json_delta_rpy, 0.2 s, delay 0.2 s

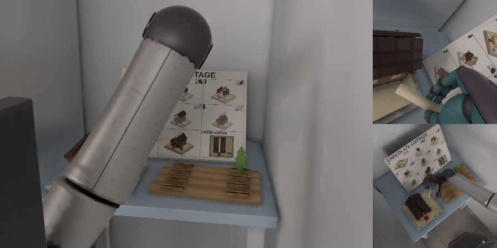R 621 48 102, 0 -1 -100, 74 67 0, 13, tips 15 31 124, 24 58 126, 6 59 125, -10 41 57, -22 41 52. Base. Camera -307 -244 430, 94 18 -28, 19 -98 2

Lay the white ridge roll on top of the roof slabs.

{"arm": {"position": {"x": -11.3, "y": 24.0, "z": 13.6}, "rotation": {"roll": -0.3, "pitch": 0.0, "yaw": 8.3}, "grip": 0.00}}
